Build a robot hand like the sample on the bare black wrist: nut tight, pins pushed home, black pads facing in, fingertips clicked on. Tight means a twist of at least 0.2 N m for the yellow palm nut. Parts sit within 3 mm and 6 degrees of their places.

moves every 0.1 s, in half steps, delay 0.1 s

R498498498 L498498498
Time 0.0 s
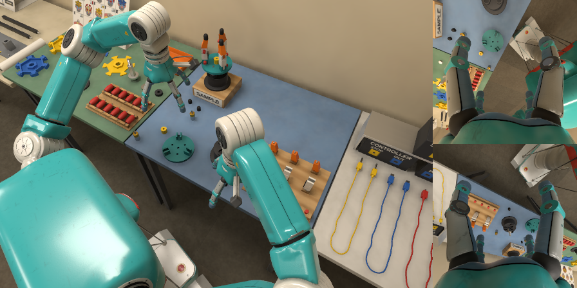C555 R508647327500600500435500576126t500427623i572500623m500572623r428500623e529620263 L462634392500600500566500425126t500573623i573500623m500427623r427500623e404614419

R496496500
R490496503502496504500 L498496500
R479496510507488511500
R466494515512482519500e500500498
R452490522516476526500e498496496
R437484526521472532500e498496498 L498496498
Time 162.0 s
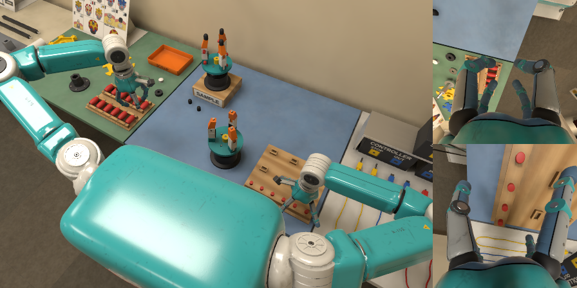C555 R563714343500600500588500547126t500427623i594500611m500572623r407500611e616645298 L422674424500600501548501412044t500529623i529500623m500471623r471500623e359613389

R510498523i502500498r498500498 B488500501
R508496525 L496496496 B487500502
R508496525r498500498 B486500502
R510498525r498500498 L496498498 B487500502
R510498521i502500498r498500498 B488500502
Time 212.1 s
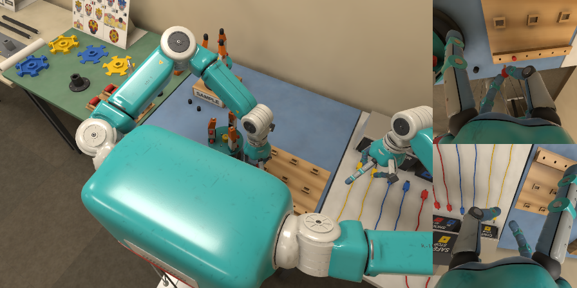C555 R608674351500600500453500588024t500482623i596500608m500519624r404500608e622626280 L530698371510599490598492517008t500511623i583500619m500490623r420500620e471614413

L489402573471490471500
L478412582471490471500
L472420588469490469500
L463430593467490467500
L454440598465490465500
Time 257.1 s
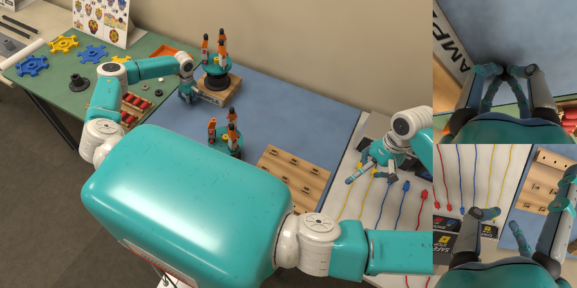C555 R608674351500600500453500588024t500482623i596500608m500519624r404500608e622626280 L463728475500600500496500400014t500514622i513500622m500486622r486500621e408655431

L500496498t500479486i470500478m500529479r530500478
Lt500480487
Lr529500479
L500494498
L500478498
L501460494m500527480
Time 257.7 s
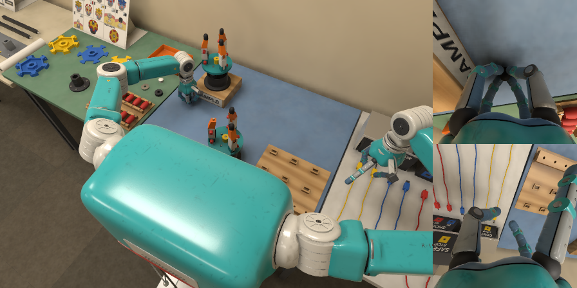C555 R608674351500600500453500588024t500482623i596500608m500519624r404500608e622626280 L463728475500600500496500400012t500512622i512500622m500487621r487500621e408655431

L509440473
L519428450
L527424430
L532424417
L535424409
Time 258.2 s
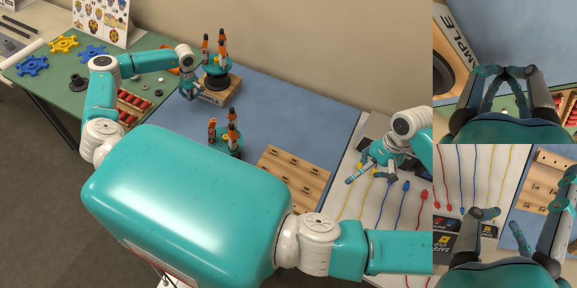C555 R608674351500600500453500588024t500482623i596500608m500519624r404500608e622626280 L467712465500600500496500400012t500512622i512500622m500487621r487500621e404648432

L535424409
L535424409
L535424409
L537426409
L537426411
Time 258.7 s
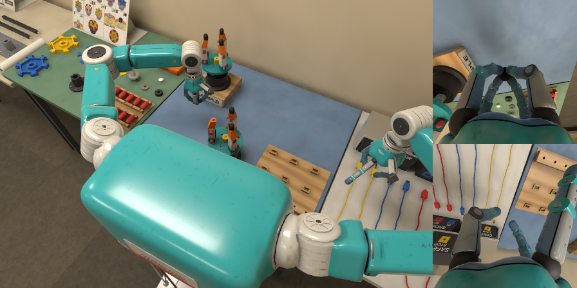C555 R608674351500600500453500588024t500482623i596500608m500519624r404500608e622626280 L477692441500600501496501400012t500512622i512500622m500487621r487500621e405639432

L535424411
L535424409e554456503
L537426409500500502500e560452502
L535428411
L532440419
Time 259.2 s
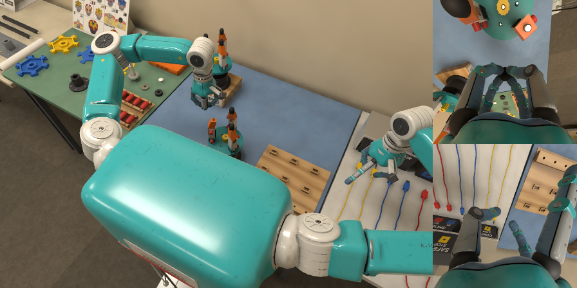C555 R608674351500600500453500588024t500482623i596500608m500519624r404500608e622626280 L486675419500600501496501400012t500512622i512500622m500487621r487500621e417628433

L527458432
L516488457
L506514482
L500516496
hold
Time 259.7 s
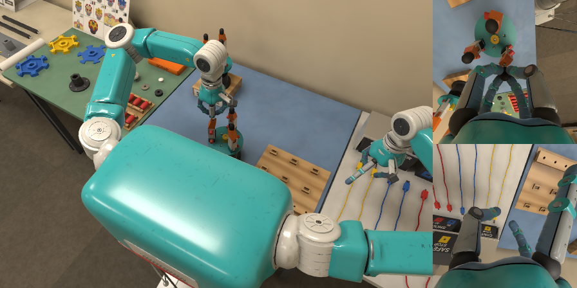C555 R608674351500600500453500588024t500482623i596500608m500519624r404500608e622626280 L493666402500600500496500400012t500512622i512500622m500487621r487500621e429623433

hold
hold
hold
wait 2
L500498500
L500502500
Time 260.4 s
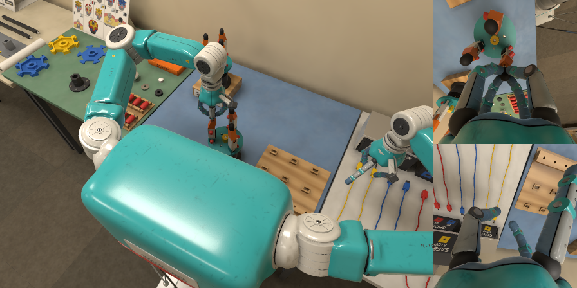C555 R608674351500600500453500588024t500482623i596500608m500519624r404500608e622626280 L493667402500600500496500400012t500512622i512500622m500487621r487500621e429624433

L500508500500500498500i471499477m500527481r529499478
L498512498
L498512498
L500510498
L500510498
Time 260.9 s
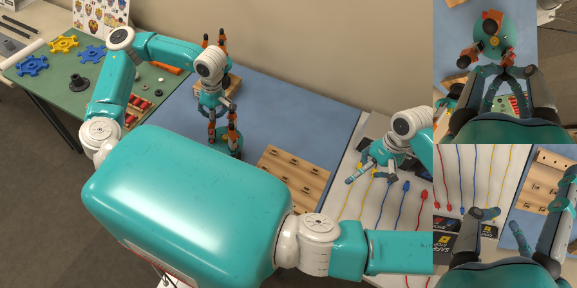C555 R608674351500600500453500588024t500482623i596500608m500519624r404500608e622626280 L493670402501600500496500400012t500512622i512500622m500487621r487500621e428626433

L498514498
L498516500
L498514500
L498510500
hold
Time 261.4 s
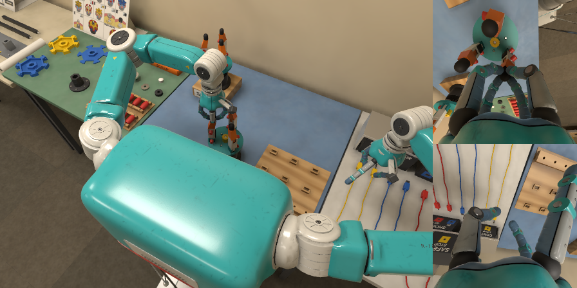C555 R608674351500600500453500588024t500482623i596500608m500519624r404500608e622626280 L493672402501600501496501400011t500512621i512500621m500487621r488500621e428627433

hold
L498512500
L498514500t500485492i477499485m501521488r523499486
Lt500495498i491500496m500508497r508500496
L496510500t500501500i501500500m500499500r499500500
L498504500t500502500i502500500m500498500r498500500
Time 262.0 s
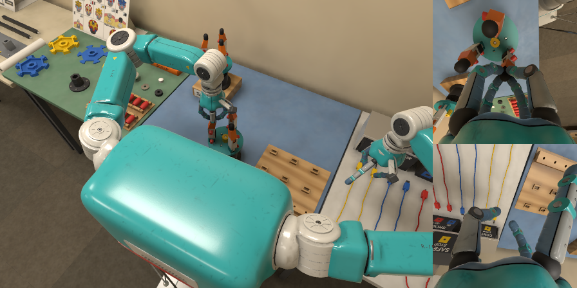C555 R608674351500600500453500588024t500482623i596500608m500519624r404500608e622626280 L493672402502600501496501400012t500512622i512500621m500487621r488500621e428627433

L498492500t500503500i503500500m500497500r497500500
L498472500t500504500i503500500m500497500r496500500
L496454500t500504500i505500500m500496500r496500500
L487436505500494500500t500507501i507500501m500493501r493500501
L472426517500486500500
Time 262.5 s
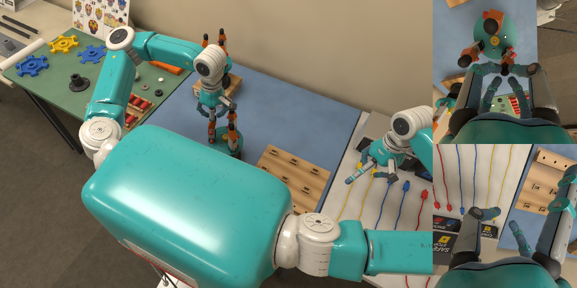C555 R608674351500600500453500588024t500482623i596500608m500519624r404500608e622626280 L493667402501600500496500400021t500518622i517500622m500483622r483500621e428625433

L442450537500470500500t500505501i506500501m500494501r494500501
L414484554500456500500t500504500i505500501m500495501r495500501e394490490
L402514563500450502500t500503500e377504484
L401528565500448502500t500503500i503500500m500497500r497500500e380510474
L401532565500448500500r498500500
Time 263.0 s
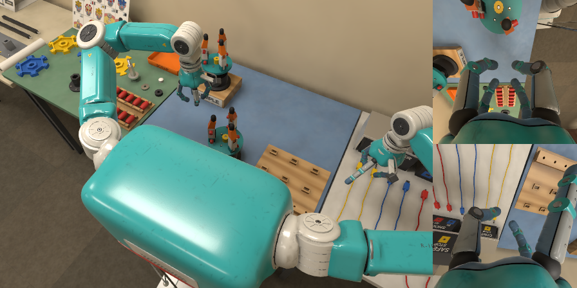C555 R608674351500600500453500588024t500482623i596500608m500519624r404500608e622626280 L476659414501600500527500404037t500525623i525500623m500475623r475500623e407620430

L401532565500448500500t500503500i503500500m500497500r497500500
L401532565500448500500
L403532565500450500500t500502500i503500500m500497500r497500500
L410528558500454500500
L423524551500460500500t500501500i501500500
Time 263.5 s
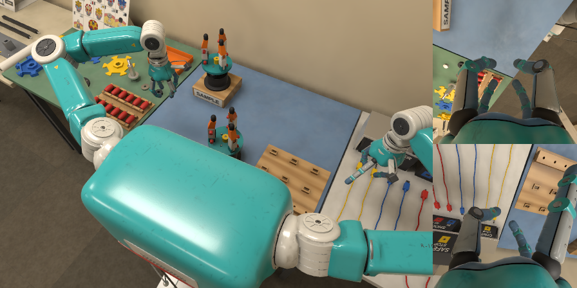C555 R608674351500600500453500588024t500482623i596500608m500519624r404500608e622626280 L449669432501600500570500428043t500529623i528500623m500472623r472500623e378623418

L444516537500470500500
L466510523500482502500
L485504511500492502500
L496500502
hold
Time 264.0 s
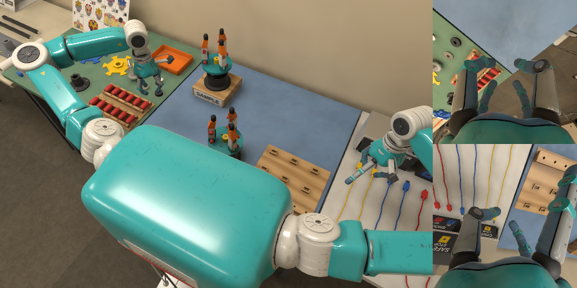C555 R608674351500600500453500588024t500482623i596500608m500519624r404500608e622626280 L435674441500600500585500447046t500529623i529500623m500470623r470500623e370622411

hold
hold
hold
hold
hold
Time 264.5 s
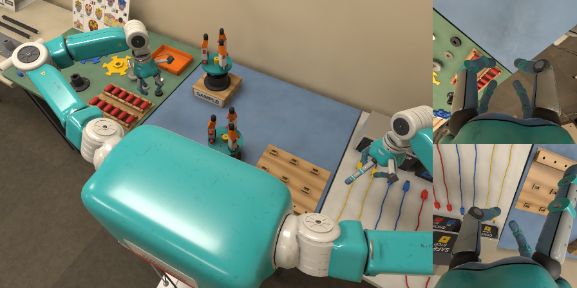C555 R608674351500600500453500588024t500482623i596500608m500519624r404500608e622626280 L435674441500600500585500447046t500529623i529500623m500470623r470500623e370622411

hold
hold
hold
hold
hold
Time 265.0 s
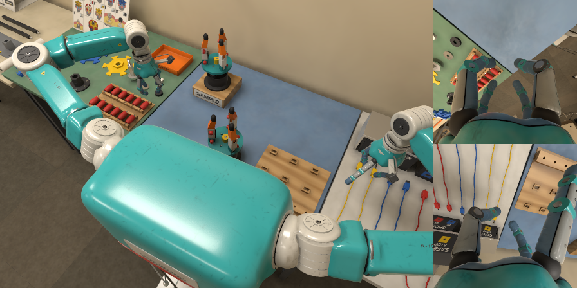C555 R608674351500600500453500588024t500482623i596500608m500519624r404500608e622626280 L435674441500600500585500447046t500529623i529500623m500470623r470500623e370622411

done
